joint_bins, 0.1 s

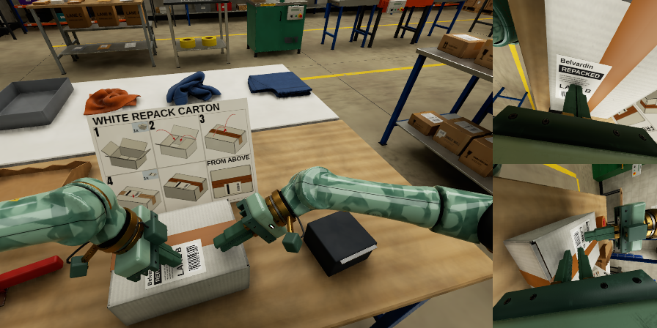R joints 60 47 -74 109 121 -47 46, 417 -39 133, -3 86 -50, -3 50 86, 12. L joints 88 40 -98 116 100 -65 5, 413 61 120, 3 -43 -90, 100 4 1, 0. Torso joints 329. Base. Head -14 41. Camera 151 -21 574, 73 -18 -66, -24 -97 0

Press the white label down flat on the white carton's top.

129 122 126 126 121 131 133 28 128 128 128 128 128 128 128 12 128 128 128 128 128 128
